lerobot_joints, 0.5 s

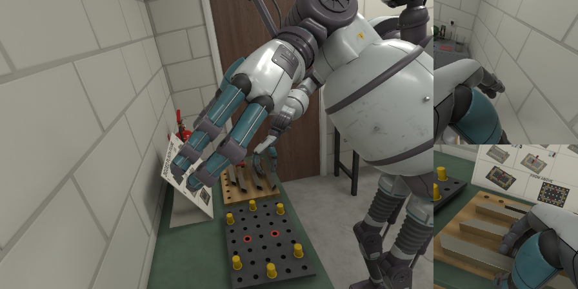R joints 20 68 -40 129 31 -47 68, 491 -237 898, 0 34 -94, 100 -1 0, 32, tips 21 32 153, 34 84 155, 9 84 154. L joints 66 51 -14 114 16 -107 104, 708 501 1462, 81 -5 -59, -9 -99 -5, 119, tips 21 14 152, 30 -130 154, 6 -130 154. Torso joints 556. Base. Camera 676 799 1596, 3 -90 -44, -98 7 -19
{"right_j1.pos": 19.7, "right_j2.pos": 68.5, "right_j3.pos": -40.2, "right_j4.pos": 128.5, "right_j5.pos": 31.3, "right_j6.pos": -46.8, "right_j7.pos": 68.5, "right_grip.pos": 27, "right_thumb_x.pos": 21.0, "right_thumb_y.pos": 32.1, "right_thumb_z.pos": 153.0, "right_index_x.pos": 33.6, "right_index_y.pos": 84.1, "right_index_z.pos": 154.6, "right_middle_x.pos": 9.2, "right_middle_y.pos": 84.3, "right_middle_z.pos": 154.1, "left_j1.pos": 65.7, "left_j2.pos": 50.6, "left_j3.pos": -14.0, "left_j4.pos": 114.1, "left_j5.pos": 16.2, "left_j6.pos": -107.4, "left_j7.pos": 104.5, "left_grip.pos": 100, "left_thumb_x.pos": 21.4, "left_thumb_y.pos": 13.5, "left_thumb_z.pos": 151.9, "left_index_x.pos": 29.9, "left_index_y.pos": -129.6, "left_index_z.pos": 153.6, "left_middle_x.pos": 5.8, "left_middle_y.pos": -130.1, "left_middle_z.pos": 154.5, "t1.pos": 556.2, "forward.pos": 0.0, "left.pos": 0.0, "turn_left.pos": 0.0}

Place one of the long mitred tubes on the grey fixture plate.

{"right_j1.pos": 19.6, "right_j2.pos": 68.1, "right_j3.pos": -40.2, "right_j4.pos": 128.1, "right_j5.pos": 31.0, "right_j6.pos": -46.6, "right_j7.pos": 68.3, "right_grip.pos": 27, "right_thumb_x.pos": 20.8, "right_thumb_y.pos": 32.1, "right_thumb_z.pos": 153.0, "right_index_x.pos": 33.7, "right_index_y.pos": 84.4, "right_index_z.pos": 154.6, "right_middle_x.pos": 9.2, "right_middle_y.pos": 84.6, "right_middle_z.pos": 154.1, "left_j1.pos": 65.7, "left_j2.pos": 50.6, "left_j3.pos": -14.0, "left_j4.pos": 114.0, "left_j5.pos": 16.1, "left_j6.pos": -107.4, "left_j7.pos": 104.5, "left_grip.pos": 100, "left_thumb_x.pos": 21.3, "left_thumb_y.pos": 13.5, "left_thumb_z.pos": 151.9, "left_index_x.pos": 29.9, "left_index_y.pos": -129.6, "left_index_z.pos": 153.6, "left_middle_x.pos": 5.8, "left_middle_y.pos": -130.1, "left_middle_z.pos": 154.5, "t1.pos": 556.0, "forward.pos": 0.0, "left.pos": 0.0, "turn_left.pos": 0.0}
